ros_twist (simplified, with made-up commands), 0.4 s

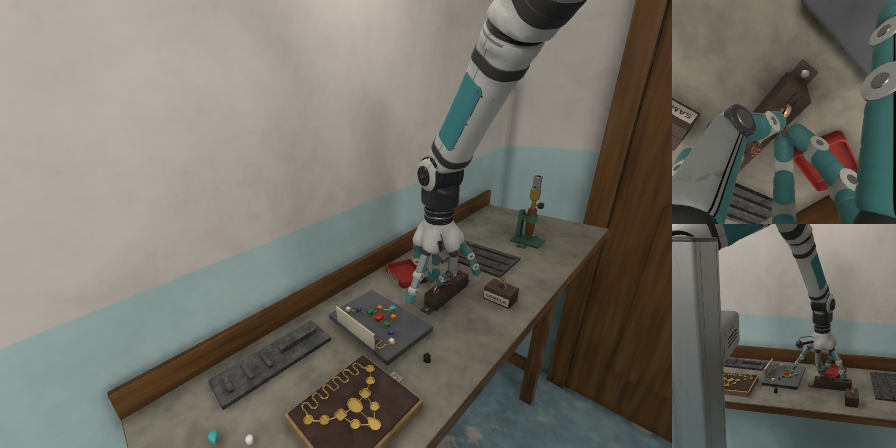R 574 -325 74, 2 -4 -100, 94 -35 3, 6, tips 0 -11 146, 100 -33 140, 7 8 147, -7 9 147, -90 -29 145. Base. Camera 274 262 501, 67 -63 -40, -71 -70 -9

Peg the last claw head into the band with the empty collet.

twist: {linear: {x: 0.000, y: -0.002, z: -0.015}, angular: {x: 0.00, y: 0.00, z: 0.00}}
gripper: {position: 0.000}
thumb: {thumb_x: 0.003, thumb_y: 0.001, thumb_z: 0.000}
index: {index_x: 0.000, index_y: 0.000, index_z: 0.000}
middle: {middle_x: -0.003, middle_y: 0.002, middle_z: -0.001}
ring: {ring_x: 0.000, ring_y: 0.000, ring_z: 0.000}
little: {little_x: 0.000, little_y: 0.000, little_z: -0.003}
cmd_vel: {linear: {x: 0.000, y: 0.000}, angular: {z: 0.000}}
